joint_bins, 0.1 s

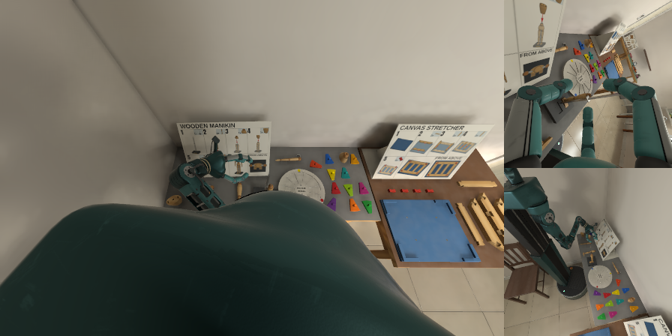R joints -69 7 116 -53 -101 142, 358 170 1031, 53 -74 -42, -60 -68 43, 56, tips 0 -36 153, 31 18 153, -32 18 152. Torso joints 746. Base. Head 23 64. Camera 88 25 1620, 41 18 -90, 39 -92 0

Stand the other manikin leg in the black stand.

133 128 130 142 128 124 96 128 128 128 128 128 128 128 128 128 128 128 128 128 128 128
